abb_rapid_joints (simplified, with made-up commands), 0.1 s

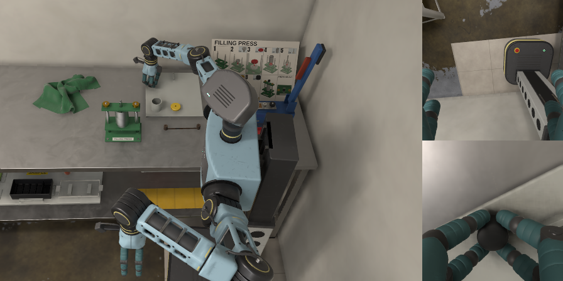R joints 43 75 -62 44 95 -69 76, 367 -679 26, 0 0 -100, -35 -94 0, 5, tips 19 -10 131, 19 11 130, -19 11 130, -19 -11 130. L joints 27 122 1 124 -49 97 -61, 303 341 391, 0 0 -100, -1 -100 0, 112, tips 19 66 131, 19 -66 131, -19 -66 131, -19 66 131. Torso joints 721. Base. Camera 203 808 1450, -7 -63 -78, -99 -1 10
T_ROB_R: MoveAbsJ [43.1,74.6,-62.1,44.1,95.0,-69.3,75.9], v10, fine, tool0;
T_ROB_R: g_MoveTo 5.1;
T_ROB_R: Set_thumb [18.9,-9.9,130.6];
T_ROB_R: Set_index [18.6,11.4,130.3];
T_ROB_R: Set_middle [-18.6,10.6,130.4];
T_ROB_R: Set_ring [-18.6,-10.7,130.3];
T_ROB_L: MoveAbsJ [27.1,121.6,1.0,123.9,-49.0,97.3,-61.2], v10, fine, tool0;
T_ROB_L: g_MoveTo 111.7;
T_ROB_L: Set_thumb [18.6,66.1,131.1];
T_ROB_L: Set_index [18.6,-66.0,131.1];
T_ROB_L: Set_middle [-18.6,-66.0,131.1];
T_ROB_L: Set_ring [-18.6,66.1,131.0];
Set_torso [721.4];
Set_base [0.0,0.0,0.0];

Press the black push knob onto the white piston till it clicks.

T_ROB_R: g_MoveTo 0.0;
T_ROB_R: Set_thumb [18.3,-1.9,127.6];
T_ROB_R: Set_index [18.6,-0.5,125.4];
T_ROB_R: Set_middle [-18.6,-1.6,125.8];
T_ROB_R: Set_ring [-18.6,-0.3,125.8];
Set_base [0.0,0.1,0.0];
